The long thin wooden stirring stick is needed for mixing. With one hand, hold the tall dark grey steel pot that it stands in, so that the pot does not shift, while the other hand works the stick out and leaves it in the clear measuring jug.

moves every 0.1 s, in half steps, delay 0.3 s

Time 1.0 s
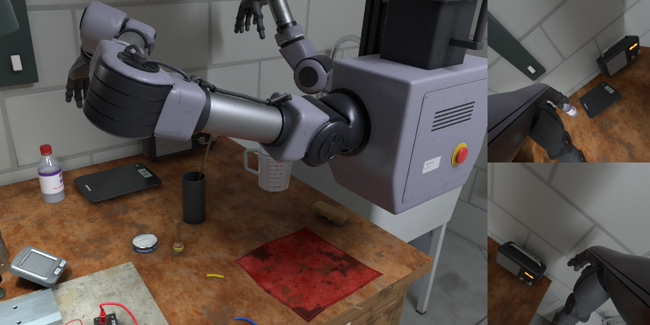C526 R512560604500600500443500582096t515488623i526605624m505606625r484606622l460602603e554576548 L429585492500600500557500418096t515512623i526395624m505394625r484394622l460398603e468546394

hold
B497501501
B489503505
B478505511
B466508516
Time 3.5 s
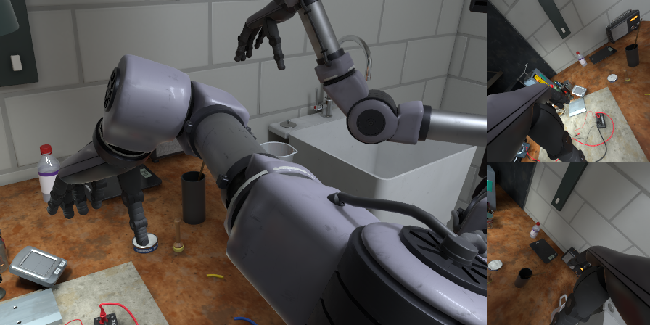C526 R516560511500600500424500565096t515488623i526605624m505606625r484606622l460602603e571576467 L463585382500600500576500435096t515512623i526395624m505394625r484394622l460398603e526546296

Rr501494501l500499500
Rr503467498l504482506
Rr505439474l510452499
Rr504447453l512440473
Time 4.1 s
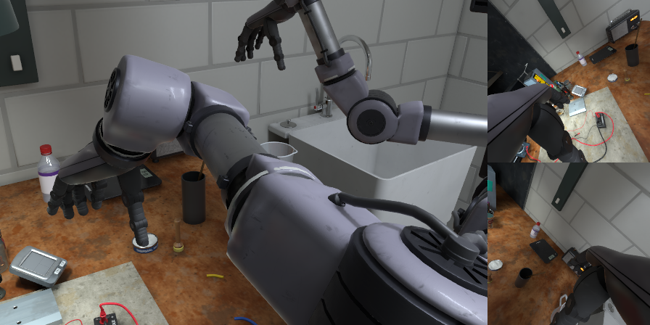C526 R516560511500600500424500565096t515488623i526605624m505606625r485593623l462596606e571576467 L463585382500600500576500435096t515512623i526395624m505394625r484394622l460398603e526546296

hold
Rr500500496l500500494
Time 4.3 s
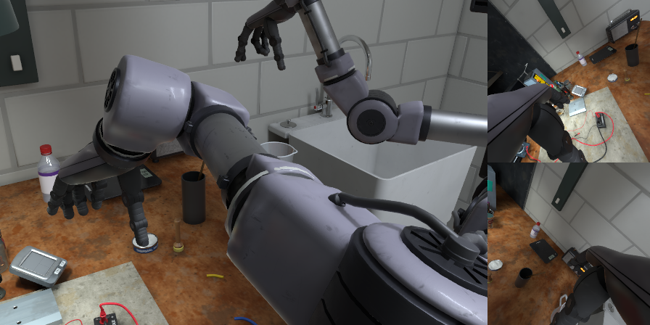C526 R516560511500600500424500565096t515488623i526605624m505606625r489545595l471551599e571576467 L463585382500600500576500435096t515512623i526395624m505394625r484394622l460398603e526546296

R499504503497500502500t500503501i500497501m500497500r500500498 L500506504503502498500
R498512508491502508500t500506501i499494501m500493500 L500516512510504496500
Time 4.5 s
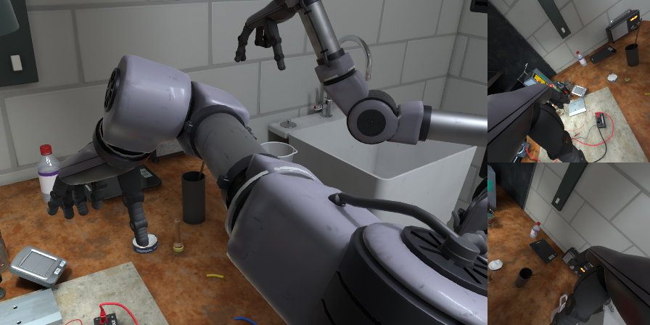C526 R516560511500600500424500565096t515488623i526605624m505606625r489541570l473538565e571576467 L463585382500600500576500435096t515512623i526395624m505394625r484394622l460398603e526546296

R499522513488504515500t500509501i499491501m500491500 L498526520516506495500
R499530517482504521500t500510500i499491500m500490500 L498536530522508493500
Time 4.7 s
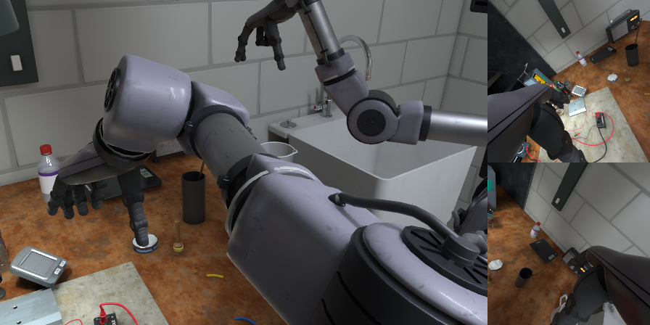C526 R516560511500600500424500565096t515488623i526605624m505606625r489540567l473538560e571576467 L463585382500600500576500435096t515512623i526395624m505394625r484394622l460398603e526546296

R497536521479504523500t500510500i499491500m500490500 L495540534523508492500e465648508
R497534521478504521500t500510500i499490500m500489500 L496536538523508492500e461666527
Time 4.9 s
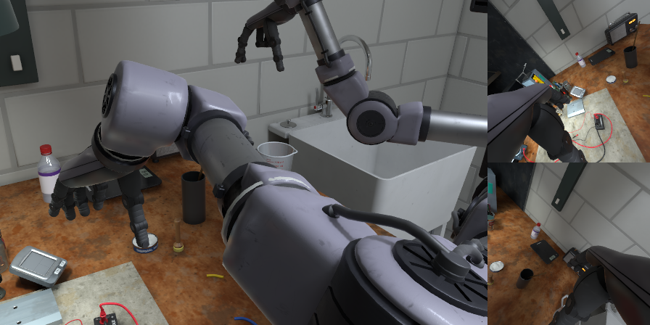C526 R515561511497600497425500566096t515491624i526602626m505603625r489540566l473538559e571578468 L463587383501600503575501434096t515512623i526395624m505394625r484394622l460398603e525549296

R497534518480504520500t500511500i499490500m500489500 L495534544523508492500e471632537
R496536519479506523500t500506500i499491500m500495500 L492534548522508493500e478616547
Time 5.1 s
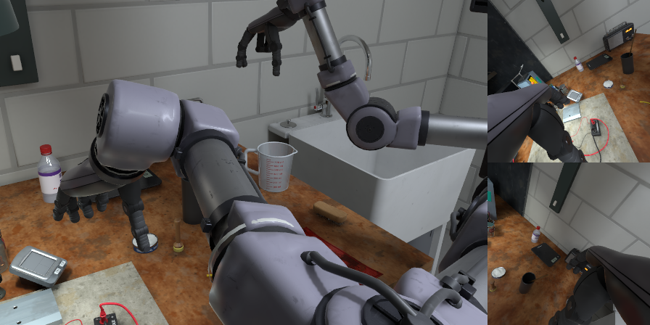C526 R515564513490599491426498567083t515498624i525595626m505596625r489540566l473538559e572582470 L463590386504599511573505432096t515512623i526395624m505394625r484394622l460398603e522559295

R496538519477506524500t500505500i500497500m500495500 L491534553523508492500
R498542523476504525500m500498500 L490536566524508489500
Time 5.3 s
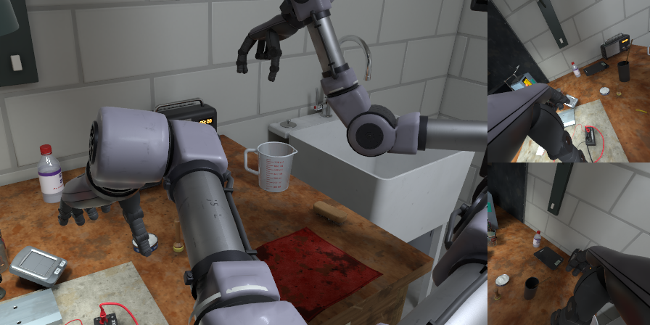C526 R514568515481597483427498568070t515504624i524589626m505589625r489540566l473538559e574587473 L463594391508598520571509430096t515512623i526395624m505394625r484394622l460398603e518578298

R496542524476504525500t501515499i500494499m500492499r500500498l500500499 L487538572523506488500
R495542522476506525500t500501500i500498500m500498500r500499500l500500501 L487538580521506489500
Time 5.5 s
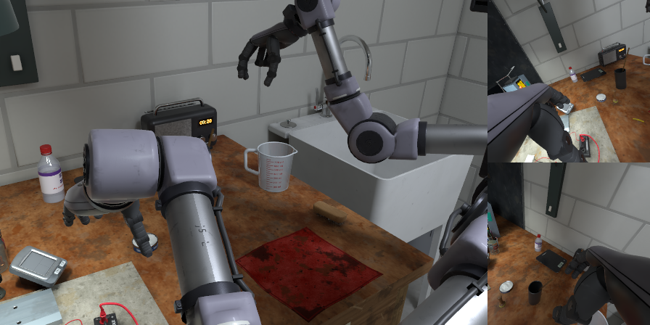C526 R513572516473593476428497570058t515510624i524583626m505584625r489540566l473538559e576592476 L462598396511595528569513429096t515512623i526395624m505394625r484394622l460398603e515590303

R497542521474506526500t499498500r500500501l500500501 L485538585520506487500
R497542521477506527500i500502500r500500501 L487536591516504485500
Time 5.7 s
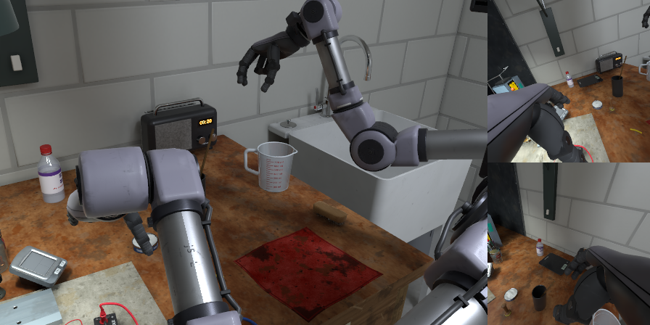C526 R513576518464588468430497571055t515512624i524582626m505582625r489540566l473538559e579599478 L461602403516592537568517428096t515512623i526395624m505394625r484394622l460398603e513603311

R495542522477506527500t500498500m500501500 L490536596515504486500
R494544520474506526500 L492534602514504484500
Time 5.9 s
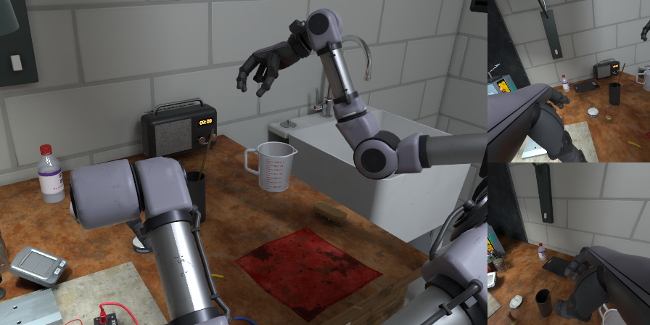C526 R512580521455581461432497573044t516519624i523578625m505578625r489540565l473538559e583605481 L460605413521587544567520428096t515512623i526395624m505394625r484394622l460398603e512615324

R496544519476506525500 L495532600509504485500
R496542519476504525500 L498530598506502487500
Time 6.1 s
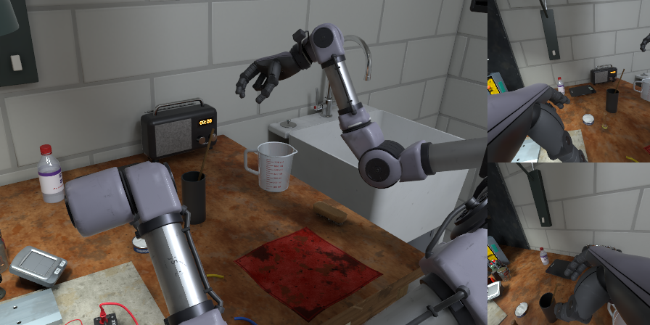C526 R511584523447572456433497575051t515514624i523580626m505580625r489540566l473538560e587611483 L458609423527583549566521428096t515512623i526395624m505394625r484394622l460398603e512622337

R496542519476504525500 L501528599506502487500
R496544519477506527500 L507526600503502486500
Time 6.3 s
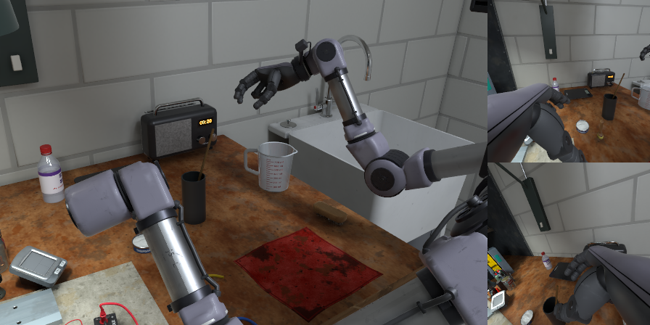C526 R510589525439562450435498576051t515513624i523580625m505580625r489540566l473538560e592618484 L458613434533578553566520428096t515512623i526395624m505394625r484394622l460398603e513627352

R493544519477506527500 L508524602501500487500
R491544515476506525500 L512524601500500488500
